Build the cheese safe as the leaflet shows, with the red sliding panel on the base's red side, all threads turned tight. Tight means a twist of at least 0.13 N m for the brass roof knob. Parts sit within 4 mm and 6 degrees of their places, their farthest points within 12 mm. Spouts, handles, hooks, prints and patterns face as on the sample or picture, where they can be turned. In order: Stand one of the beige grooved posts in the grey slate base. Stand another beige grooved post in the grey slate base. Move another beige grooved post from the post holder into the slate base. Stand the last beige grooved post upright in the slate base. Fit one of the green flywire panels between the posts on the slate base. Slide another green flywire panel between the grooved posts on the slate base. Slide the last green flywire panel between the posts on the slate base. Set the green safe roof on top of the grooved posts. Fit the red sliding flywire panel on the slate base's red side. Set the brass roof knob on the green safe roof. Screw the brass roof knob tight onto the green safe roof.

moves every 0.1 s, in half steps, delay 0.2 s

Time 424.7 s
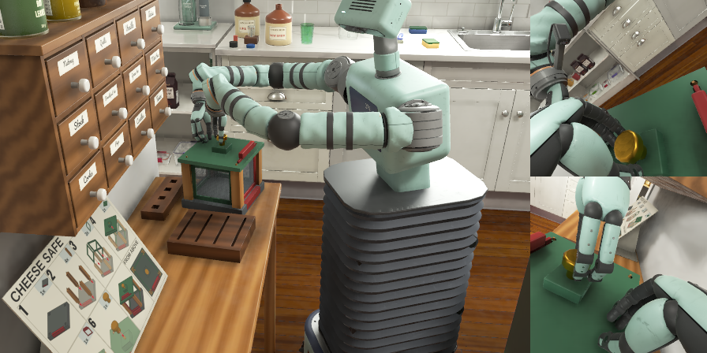C528 R455667638529594483452499412013t512526605i518552605m503552605e513636705 L467660622500600499540499408034t512484604i518435606m503438605e514617538

L504496500500388500500i500501500
L503496499500388500500e517442577
Rm500503503 L500496500502402501500i500501500
L502496501501444503500t501501500i500501500
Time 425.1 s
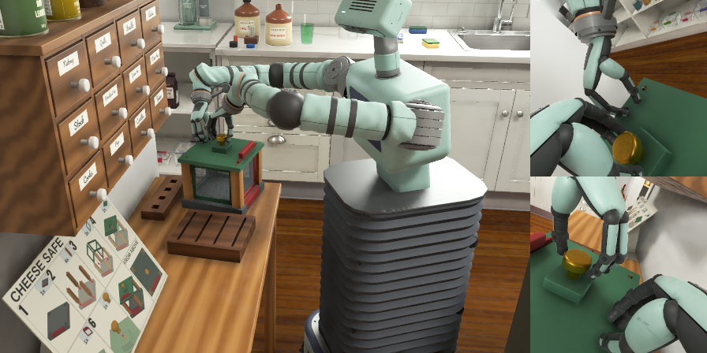C528 R455667638529594483452499412014t512526605i518552605m503553605e513636705 L468660622501600500595499469035t512484604i518435606m503437605e516603547

L503496499500482500500
hold
hold
Rm499503502 L502498501500502500500t500496500i500505500m500503500
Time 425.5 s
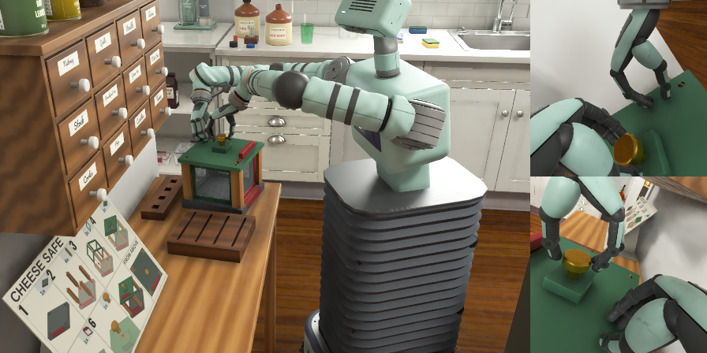C528 R455667638529594483452499412013t512526605i518552605m504552606e513636705 L468660622500600501600500504035t513485604i518436606m503437605e518601553

L502498501500512500500t500495500m500505500
L503498499498550499500
L501498498498590499500t500493499i500506499m500501500
L499498497500610500500t501479494i500516495m500505498
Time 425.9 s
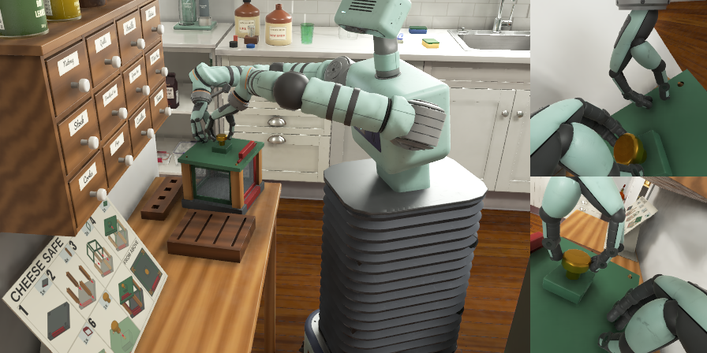C528 R455667638529594483452499412014t512526605i518552605m503553606e513636705 L468660622500600500599500487029t513482604i518439606m503441605e517602549

L498498499503614499500t503468487i499525491m501509496
L498498499503612499500t503474490i499522492m501507497
Rm500504502 L498498499500612500500t503475491i499522493m501507498
L497498501500610500500t502479493i499519495m500506499
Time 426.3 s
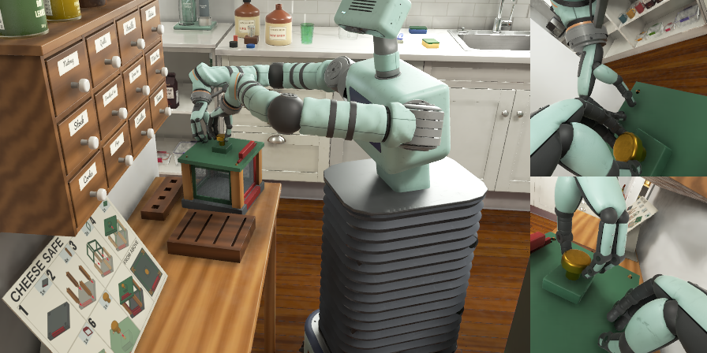C528 R455667638529594483452499412013t512526605i518552605m503552605e513636705 L468660622501600499564499423024t513478604i518439605m503443604e514616538

L499498502501604498500t501484495i499516496m500504499
Rm499504502 L503498499503568499500t500490498i499512498m500501500e513494575
L505498499502526501500t499493498i500510498m500499500
L504498498t499497499i500507498
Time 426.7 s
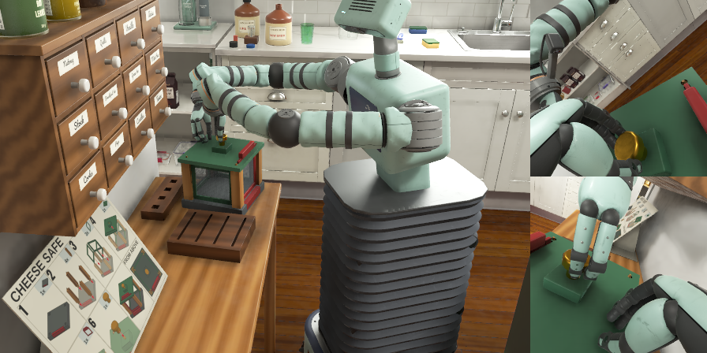C528 R455667638529594483452499412014t512526605i518552605m504553605e513636705 L467660622500600500489500401025t514479604i518439606m503443604e516621552

Rm499503502 Lt500498500i500506499m500499501
Rm499503502 Lt501497500i499507499
Lt501492499i499511498m500502500
Lt501486496i499515496m500504498e504512509
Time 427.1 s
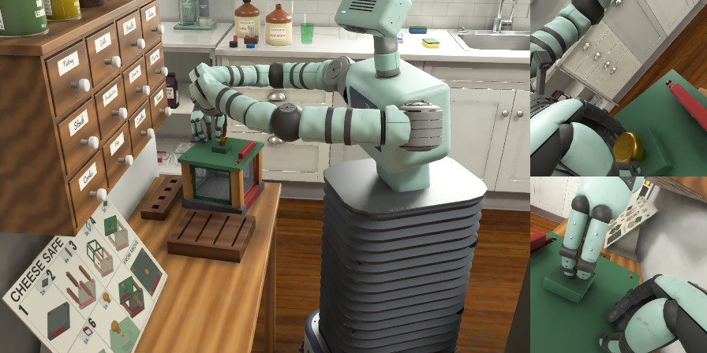C528 R455667638529594483452499412014t512526605i518552605m503553605e513636705 L468659623500600500487500401027t513480604i518439606m503441606e516621552

Lt501490498i500511498m500503499
L502498497501498498500t500497499i500503499m500501500
L502498497500496500500t500501500i500499500m500498501
L501498498500496500500t500502500i500498500m500498500
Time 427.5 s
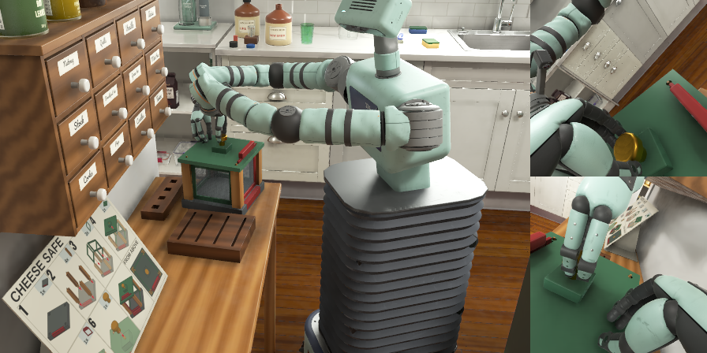C528 R455667638529594483452499412014t512526605i518552605m503553605e513636705 L468659622500600500487500401026t513479604i518439606m503442605e517622553

L501498498500488500500t500503500i500498500m500497500
Rm500503502 L501498498500450500500t500503500i500498500m500497500e488500442
L502498497500410500500t500503500i500497500m500497500
L505498496500392500500i500499500
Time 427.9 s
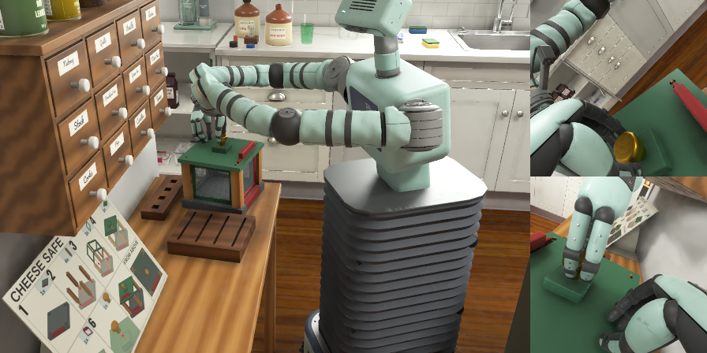C528 R455667638529594483452499412014t512526605i518552605m503553605e513636705 L467659622500600499506499400032t512482604i518436606m503439605e515622546

L507496500502388501500i500501500
L506496501503390499500
L504496500503390499500
Rm499503503 L504498500500388500500
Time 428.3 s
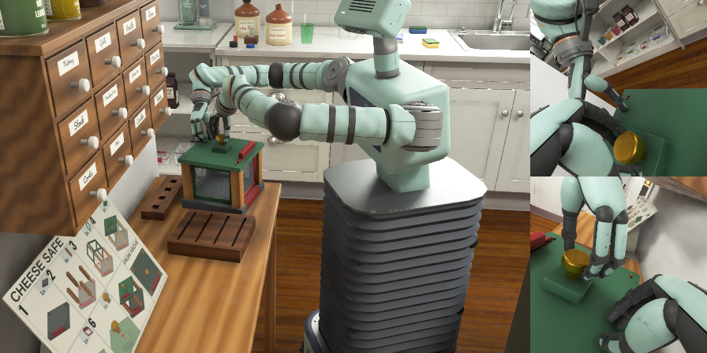C528 R455667638529594483452499412014t512526605i518552605m504553605e513636705 L468660622500600499578500437035t512484604i518436606m503437605e515610539

L503496499500394500500
L501496498502434501500
L501496498500476500500
L501498498
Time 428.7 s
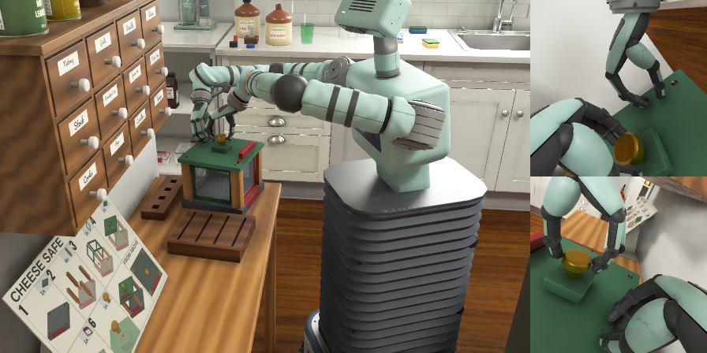C528 R455667638529594483452499412014t512526605i518552605m503553606e513636705 L468660622500600501600500502035t512484604i518436606m503437605e518601553

L503498499500500500500
Rm499503502
hold
hold
